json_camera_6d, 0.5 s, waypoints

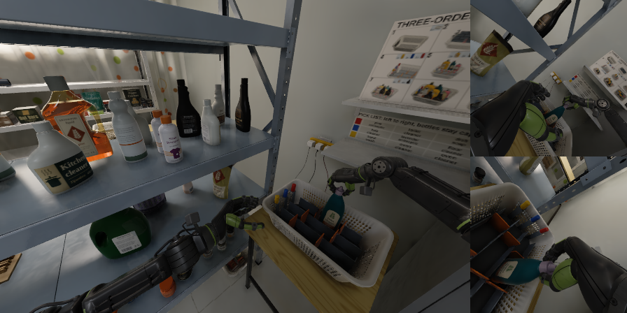R 445 148 668, 27 73 63, -64 -35 68, 22, tips 16 28 124, 23 64 125, 7 65 125, -10 43 56, -22 42 51. L 65 167 471, 100 1 8, 6 51 -86, 74, tips 15 -2 124, 21 -91 125, 4 -91 125, -12 -92 121, -28 -93 108. Base. Head -7 30. Camera 1436, 0 -87 -50
{"right": {"position": [0.445, 0.148, 0.668], "rotation": [-0.716, 0.587, -0.379, -0.645, -0.345, 0.682], "gripper": 0.022, "thumb": [0.016, 0.028, 0.124], "index": [0.023, 0.064, 0.125], "middle": [0.007, 0.065, 0.125], "ring": [-0.010, 0.043, 0.056], "little": [-0.022, 0.042, 0.051]}, "left": {"position": [0.065, 0.167, 0.471], "rotation": [0.051, -0.857, -0.512, 0.058, 0.514, -0.856], "gripper": 0.074, "thumb": [0.015, -0.002, 0.124], "index": [0.021, -0.091, 0.125], "middle": [0.004, -0.091, 0.125], "ring": [-0.012, -0.092, 0.121], "little": [-0.028, -0.093, 0.108]}, "base": [0.000, 0.000, 0.000], "head": [-0.121, 0.520]}

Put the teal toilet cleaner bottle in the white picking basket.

{"right": {"position": [0.446, 0.152, 0.669], "rotation": [-0.715, 0.586, -0.381, -0.645, -0.342, 0.683], "gripper": 0.007, "thumb": [0.016, 0.049, 0.117], "index": [0.021, 0.053, 0.122], "middle": [0.006, 0.054, 0.120], "ring": [-0.010, 0.043, 0.056], "little": [-0.022, 0.042, 0.051]}, "left": {"position": [0.065, 0.167, 0.471], "rotation": [0.051, -0.857, -0.512, 0.058, 0.515, -0.855], "gripper": 0.074, "thumb": [0.015, -0.003, 0.124], "index": [0.021, -0.091, 0.125], "middle": [0.004, -0.091, 0.125], "ring": [-0.012, -0.092, 0.121], "little": [-0.028, -0.094, 0.108]}, "base": [0.000, 0.000, 0.000], "head": [-0.121, 0.520]}
